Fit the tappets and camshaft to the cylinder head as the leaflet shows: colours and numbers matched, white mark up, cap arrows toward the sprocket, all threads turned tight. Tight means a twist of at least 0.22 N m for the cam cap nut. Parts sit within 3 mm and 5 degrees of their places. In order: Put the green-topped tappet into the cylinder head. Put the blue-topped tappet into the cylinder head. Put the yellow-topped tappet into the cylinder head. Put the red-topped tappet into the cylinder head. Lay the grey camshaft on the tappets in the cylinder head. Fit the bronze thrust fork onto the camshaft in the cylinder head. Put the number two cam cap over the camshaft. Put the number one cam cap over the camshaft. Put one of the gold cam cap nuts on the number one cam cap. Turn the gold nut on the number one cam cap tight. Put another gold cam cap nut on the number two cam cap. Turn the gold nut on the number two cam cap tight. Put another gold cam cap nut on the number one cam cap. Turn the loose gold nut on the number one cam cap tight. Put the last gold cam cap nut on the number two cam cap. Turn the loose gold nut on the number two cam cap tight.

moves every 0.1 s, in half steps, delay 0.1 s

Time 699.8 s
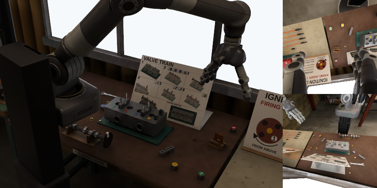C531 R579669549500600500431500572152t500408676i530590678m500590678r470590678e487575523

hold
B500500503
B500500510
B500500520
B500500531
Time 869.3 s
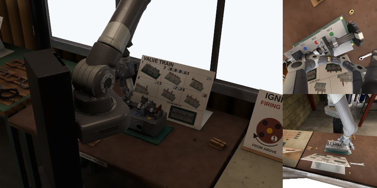C531 R479732643505599491455510589006t500482658i530624658m500512660r470622659e497588589

R500502500500518500500t500504498i500493506m500496498r500496503
R502500501500556500500i500494505r500497502
R503500499500592500500i500492506r500498502
R503502499500608500500t500505498i500492506m500495497r500499501
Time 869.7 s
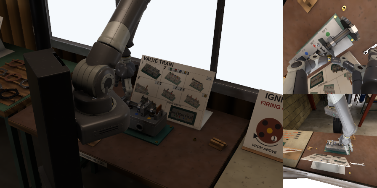C531 R479733643500599489504511599006t500483658i530614665m500512660r470614666e497588589

R503502499500612500500i500492505m500494497r500499500
R504500498500612500500i500492505m500493497r500498501
R504502498500610500500t500506498i500492505m500492496r500497502
R502502497500610500500i500492505r500492505e490484493
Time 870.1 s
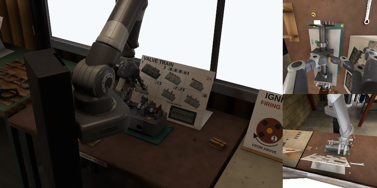C531 R480733642492599493578511562006t500483658i530605671m500512660r470611668e494585589

R502502497501610498500i500492504m500491496r500492505
R502502497501610498500
R501502496500602500500i500496502r500494503
R502502497500564500500i500496502r500495503
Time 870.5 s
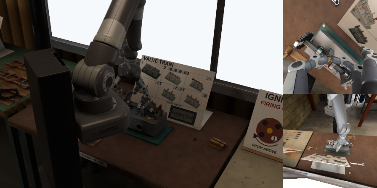C531 R480732642489599500599511494006t500483658i530598675m500512660r470604672e489581588

Rt500505497m500491495r500495503
R501502498r500496502
hold
Rt500504498m500493497r500499500
R501502498500500500500t500502499m500498499r500502499
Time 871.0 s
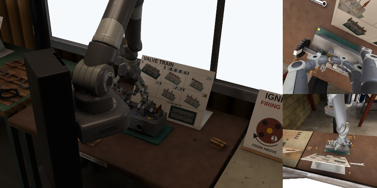C531 R480732642490599501598511485006t500483658i530595676m500512660r470598675e488581588

R501502498500494500500t500499500i500501500m500501500
R500502500500454500500t500498500m500502500
R497502501500412500500t500496500m500504500
R499500502500392500500t500496500i500499500m500504500
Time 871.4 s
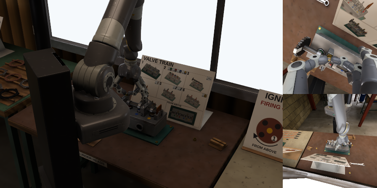C531 R480733642490599498598511518009t500481658i530596676m500514660r470600674e491582588

R499500502500386500500i500499500m500504500
R498500503500386500500t500499500i500505497m500503500r500505498e525522505
R497500501498388499500i500517491r500514491
R497500501498388499500t500501500i500517490r500518488
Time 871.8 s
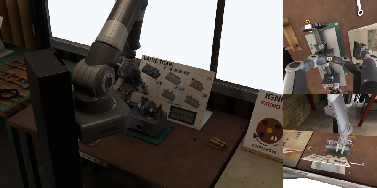C531 R480733642495599491550510586016t500479658i530602673m500518660r470605672e496586589

R497500501500388500500i500516490r500515489
R497500501500388500500i500513490r500512491
R498500499500396500500i500511491r500507494
R498500499498436499500i500508494
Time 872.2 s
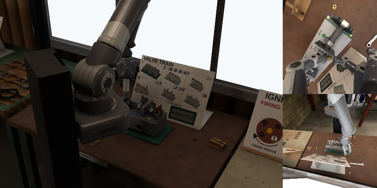C531 R479733642502599490477510597015t500480658i530618662m500518660r470621660e497588589

R500500500498480499500
Rr500501499
Rr500501499
Rt500504500i500501499m500496500
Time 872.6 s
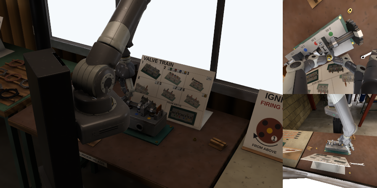C531 R479733643504599490460511591015t500480658i530623658m500518660r470624658e497588590

R498500499500498500500t500505500m500495500
Rm500495500
Rt500499500m500495500
R499500502500502500500m500495500
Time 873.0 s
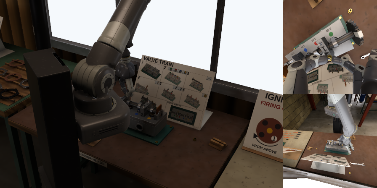C531 R479733642504599490459511591007t500483658i530623658m500514660r470624657e497588590

R499500502t500502498i500500499m500495497r500498502
R500500500500506500500t500505498i500499501r500496503e508502498
R501500498502528501500i500499501r500495504
R503500499502546501500
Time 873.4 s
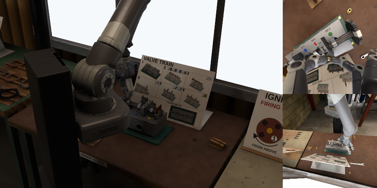C531 R479733643503599490468510594006t500483658i530621661m500512660r470621660e498588589

R502500501500534500500i500500499m500495498r500497502
Rt500504498i500499501m500494497r500497503
R500502500500502500500
Rt500506497i500495504m500492496r500497503
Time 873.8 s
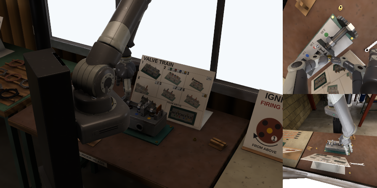C531 R479733643502599490483511598006t500483658i530621660m500512660r470618663e498588589

Ri500498502r500499501
Rm500491496r500501499
R500500500500502500500t500507496i500499501m500490495
R500500500500506500500i500499501r500501499
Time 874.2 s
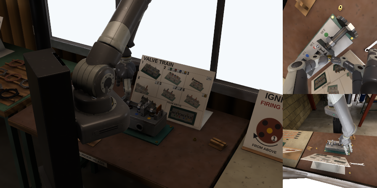C531 R479733643502599490484510598006t500483658i530619662m500512660r470617664e498588589

R500502500500506500500t500508496m500489494
R500502500500504500500
R500502500500504500500t500509495m500487493r500502498
R500502500500506500500
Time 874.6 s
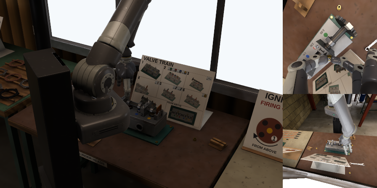C531 R479732643501599490488511599006t500483658i530618663m500512660r470615665e498588589

R500502500500506500500
R500502500500504500500t500510494i500499501m500485492r500503498
R500502500500504500500
R500502500500504500500t500511494i500498501m500484491r500503498
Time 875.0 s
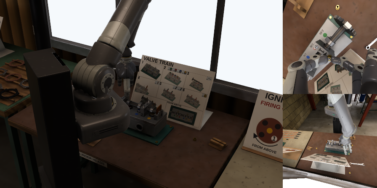C531 R479732643501599489491511599006t500483658i530617663m500512660r470613667e498588589

R500502500500504500500
R500502500500506500500t500512493i500499501m500483490
R500502500500506500500i500495503m500482489r500499500
R500502500500504500500
